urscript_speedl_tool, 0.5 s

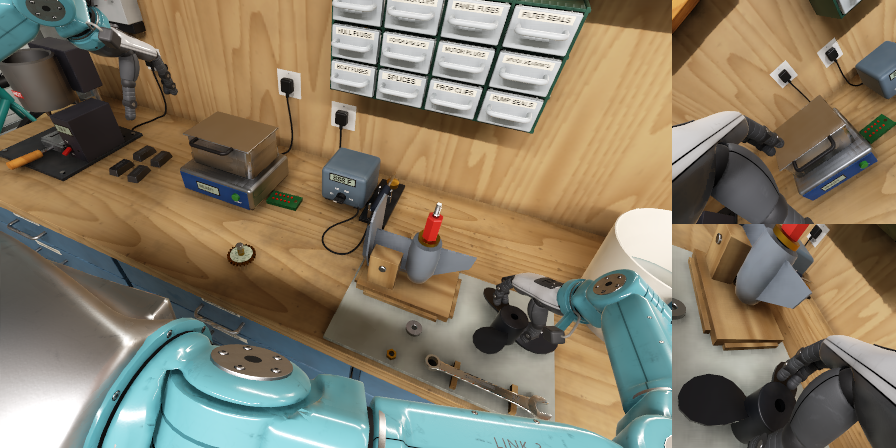R 357 570 358, 0 100 0, -21 0 98, 65, tips 15 7 124, 24 87 125, 7 87 125. L -342 302 648, 0 100 0, -29 0 -96, 96, tips 15 12 123, 21 -106 124, 4 -106 125. Base. Camera 643, 2 69 72, 100 -4 0

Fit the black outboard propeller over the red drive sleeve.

speedl(in_tool([0.000, -0.001, 0.007, 0.00, 0.00, 0.00]), a=5) # right
rq_move(109) # right
set_thumb([0.000, 0.014, 0.000]) # right
set_index([0.000, -0.009, 0.000]) # right
set_middle([0.000, -0.011, 0.000]) # right
speedl(in_tool([0.000, 0.000, 0.000, 0.00, 0.00, 0.00]), a=5) # left
rq_move(0) # left
set_thumb([0.000, 0.000, 0.000]) # left
set_index([0.000, 0.000, 0.000]) # left
set_middle([0.000, 0.000, 0.000]) # left
set_base([0.000, 0.000, 0.000])
